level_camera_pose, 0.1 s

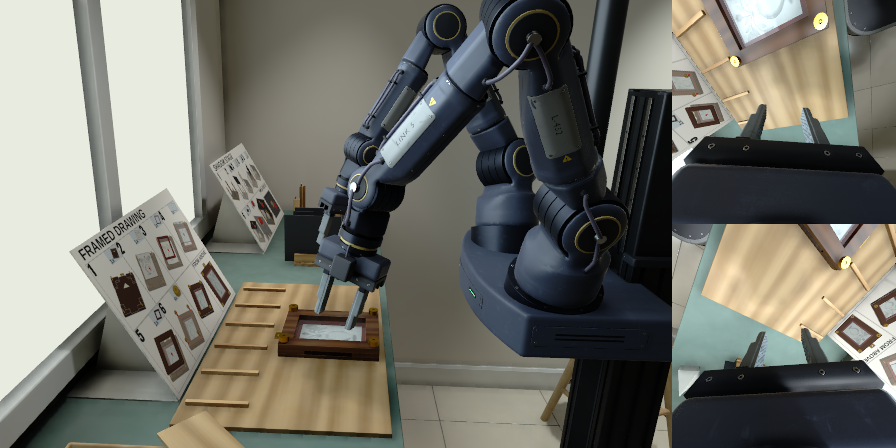R -4 401 1169, -30 95 -2, -74 -25 -62, 49. L 8 403 795, -26 97 1, 84 23 -48, 50. Base. Camera 549, 1 30 96, 100 -2 0
R499600542470595498426475438049 L502601449474597501584523452050 B500500500

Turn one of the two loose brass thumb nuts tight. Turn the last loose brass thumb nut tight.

R502599548471596500427478435049 L499599445471596499590527466050
